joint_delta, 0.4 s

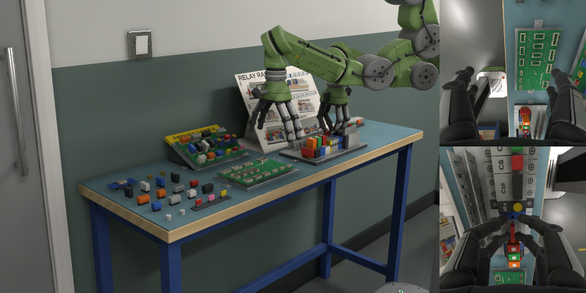R joints -54 2 28 80 125 141 0, 332 145 90, 1 0 -100, -100 2 -1, 15, tips 18 -15 146, 18 16 147, -18 10 147, -18 -11 147. L joints 58 -23 70 67 117 151 -124, 279 519 163, 0 0 -100, 100 -4 0, 126, tips 18 74 147, 18 -74 147, -18 -74 147, -18 74 147. Torso joints 830. Base. Camera -622 1595 545, 69 -66 -29, -69 -72 -1

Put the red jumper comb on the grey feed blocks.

R501508486492511486515501t500500500i500500500m500498499r500502500 B500500500
